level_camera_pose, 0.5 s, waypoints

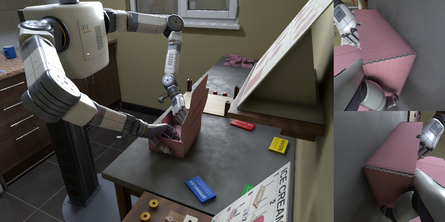R 5 572 754, 69 64 -35, 42 4 90, 24, tips 15 27 124, 21 66 125, 4 66 125, -13 67 121, -28 69 109. L 97 574 956, 72 64 -25, 37 -6 93, 23, tips 15 -28 124, 21 -66 125, 4 -66 125, -13 -67 121, -28 -69 109. Base. Camera 602, -1 47 88, 100 2 0
R501643439569564465542504590024t500500500i500500500m500500500r500500500l500500500 L524643489572564475537494593023t500500500i500500500m500500500r500500500l500500500 B500500500

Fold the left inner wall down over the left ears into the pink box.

R501641438570563465542504590034t500495500i500505500m500505500r500504500l500505500 L525643489574562475537493593034t501506500i500495500m500495500r500495500l500495500
